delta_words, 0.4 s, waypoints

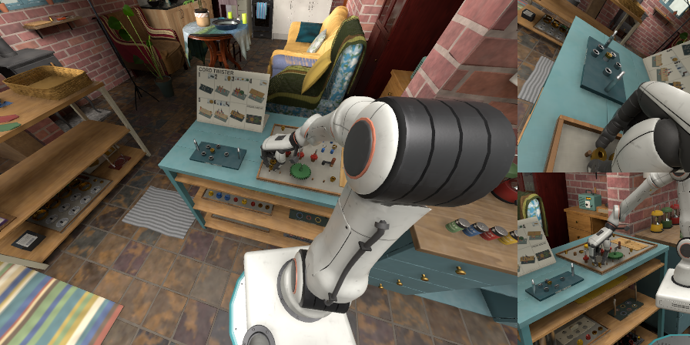R 57 608 527, -4 100 3, -83 -5 55, 6, tips 21 46 177, 23 84 178, 9 62 94, -14 58 84, -30 58 76. Base. Head -6 51. Camera 645, 0 78 62, 100 0 0

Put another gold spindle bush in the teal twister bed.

R left 11 up 65 away 4 close 6t502507498i500493498m500501497r499502498l500501498 E496499
